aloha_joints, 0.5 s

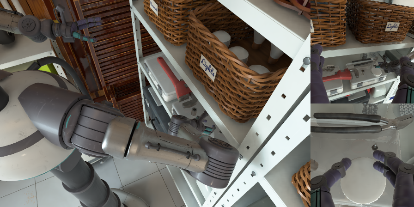R joints 28 74 105 111 -6 65 23, 314 -383 130, 63 -49 -60, -59 -81 4, 25, tips 0 -18 96, 8 18 97, -8 18 97. L joints 114 53 67 136 -26 16 37, 306 -6 446, 39 -92 -7, -92 -40 4, 83, tips 0 50 96, 8 -49 97, -8 -49 97. Torso joints 684. Camera -135 -371 801, 56 24 -79, 36 -93 -3
[1.995, 0.918, 1.164, 2.377, -0.448, 0.272, 0.653, 1.00, 0.000, 0.050, 0.096, 0.008, -0.049, 0.097, -0.008, -0.049, 0.097, 0.495, 1.300, 1.832, 1.939, -0.098, 1.138, 0.396, 0.30, 0.000, -0.018, 0.096, 0.008, 0.018, 0.097, -0.008, 0.018, 0.097, 0.684]

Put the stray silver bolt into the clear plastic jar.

[1.992, 0.918, 1.165, 2.377, -0.449, 0.273, 0.652, 1.00, 0.000, 0.050, 0.096, 0.008, -0.049, 0.097, -0.008, -0.049, 0.097, 0.360, 1.248, 2.067, 1.853, 0.027, 1.143, 0.350, 0.30, 0.000, -0.018, 0.096, 0.008, 0.018, 0.096, -0.008, 0.018, 0.096, 0.684]
